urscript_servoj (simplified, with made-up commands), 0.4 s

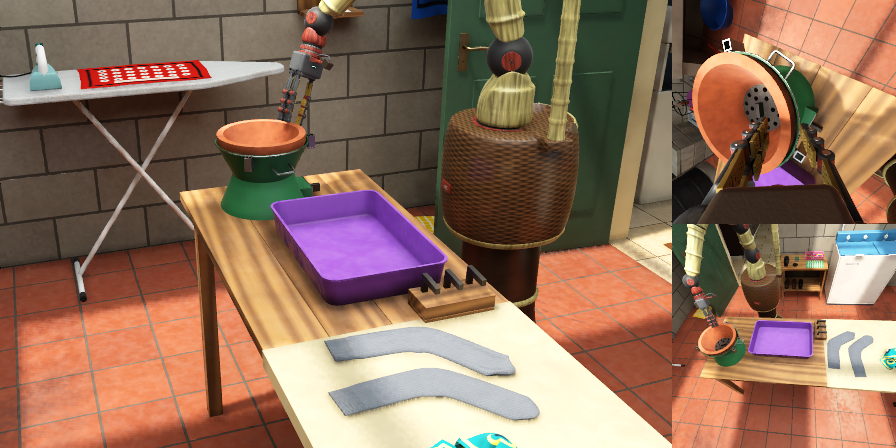R joints 22 12 29 95 36 34 9, 630 -145 233, 34 21 -92, -79 -47 -40, 48. Torso joints 253. Base. Camera 1139 2062 926, -25 -87 -42, -96 28 1
servoj([0.3851, 0.2174, 0.5044, 1.6662, 0.6224, 0.5922, 0.1528])
rq_move(162)
set_torso([0.253])
set_base([0.000, 0.000, 0.0000])

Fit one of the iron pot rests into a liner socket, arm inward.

servoj([0.3930, 0.1943, 0.4918, 1.6781, 0.6037, 0.6146, 0.1689])
set_base([0.000, 0.000, 0.0002])
